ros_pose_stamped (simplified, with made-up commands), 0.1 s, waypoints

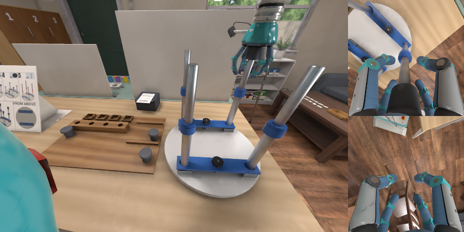R 299 -400 1181, 1 0 -100, 87 -49 1, 46, tips 0 -30 123, 29 0 123, 0 29 123, -29 0 123. L 611 108 1063, 0 0 -100, 83 56 0, 56, tips 0 35 123, 35 0 124, 0 -35 123, -35 0 124. Base. Head 38 36. Camera 142 54 1170, 64 50 -59, 62 -79 0
right_pose: {position: {x: 0.2993, y: -0.3998, z: 1.1813}, orientation: {x: 0.864, y: 0.504, z: 0.004, w: 0.003}}
right_gripper: {position: 0.0460}
right_thumb: {thumb_x: 0.0000, thumb_y: -0.0299, thumb_z: 0.1234}
right_index: {index_x: 0.0295, index_y: 0.0000, index_z: 0.1232}
right_middle: {middle_x: 0.0000, middle_y: 0.0295, middle_z: 0.1231}
right_ring: {ring_x: -0.0294, ring_y: 0.0000, ring_z: 0.1234}
left_pose: {position: {x: 0.6108, y: 0.1083, z: 1.0631}, orientation: {x: 0.467, y: 0.884, z: 0.001, w: 0.002}}
left_gripper: {position: 0.0564}
left_thumb: {thumb_x: 0.0000, thumb_y: 0.0349, thumb_z: 0.1228}
left_index: {index_x: 0.0349, index_y: 0.0000, index_z: 0.1236}
left_middle: {middle_x: 0.0000, middle_y: -0.0349, middle_z: 0.1229}
left_ring: {ring_x: -0.0350, ring_y: 0.0000, ring_z: 0.1237}
base: {forward: 0.0000, left: 0.0000, turn_left: 0.000}
head: {pan: 0.663, tilt: 0.629}

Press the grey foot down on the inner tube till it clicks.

right_pose: {position: {x: 0.3015, y: -0.3997, z: 1.1810}, orientation: {x: 0.864, y: 0.504, z: 0.003, w: 0.002}}
right_gripper: {position: 0.0461}
right_thumb: {thumb_x: 0.0000, thumb_y: -0.0302, thumb_z: 0.1235}
right_index: {index_x: 0.0300, index_y: 0.0000, index_z: 0.1233}
right_middle: {middle_x: 0.0000, middle_y: 0.0302, middle_z: 0.1235}
right_ring: {ring_x: -0.0299, ring_y: 0.0000, ring_z: 0.1234}
left_pose: {position: {x: 0.6096, y: 0.1085, z: 1.0440}, orientation: {x: 0.469, y: 0.883, z: -0.001, w: -0.003}}
left_gripper: {position: 0.0567}
left_thumb: {thumb_x: 0.0000, thumb_y: 0.0343, thumb_z: 0.1237}
left_index: {index_x: 0.0345, index_y: 0.0000, index_z: 0.1235}
left_middle: {middle_x: 0.0000, middle_y: -0.0354, middle_z: 0.1237}
left_ring: {ring_x: -0.0346, ring_y: 0.0000, ring_z: 0.1236}
base: {forward: -0.0003, left: 0.0000, turn_left: -0.001}
head: {pan: 0.657, tilt: 0.629}
